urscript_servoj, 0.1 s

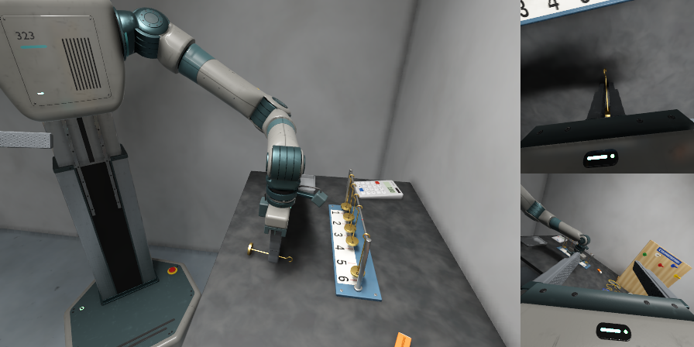R joints 22 14 5 133 -104 77 -43, 549 -87 390, 46 88 -7, 83 -40 40, 128. L joints 45 41 -51 88 61 -95 -99, 611 323 14, -5 -5 -100, 73 -68 -1, 10. Torso joints 830. Camera 1058 -3 541, -74 47 -47, 54 84 0
servoj([0.3770, 0.2398, 0.0806, 2.3255, -1.8183, 1.3420, -0.7543]) # right
rq_move(0) # right
servoj([0.7882, 0.7117, -0.8874, 1.5286, 1.0679, -1.6536, -1.7250]) # left
rq_move(236) # left
set_torso([0.830])

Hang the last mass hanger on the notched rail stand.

sync()
